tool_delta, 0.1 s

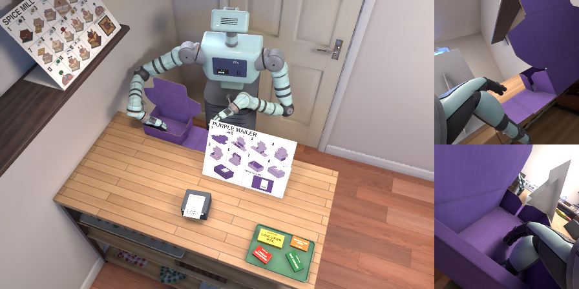R -365 1541 1332, 12 96 24, 92 -2 -39, 45, tips 14 11 104, 18 69 105, 5 68 103. L -59 1497 1319, -61 78 -15, 45 50 74, 81, tips 13 11 103, 18 -89 104, 3 -90 106. Base. Camera 2446, -2 79 62, 100 3 0

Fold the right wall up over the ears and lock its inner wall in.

R499498509501501500503t499498500i500500500m499502502 L492529503517477507500t499501500i500501501m500501500 B500500500
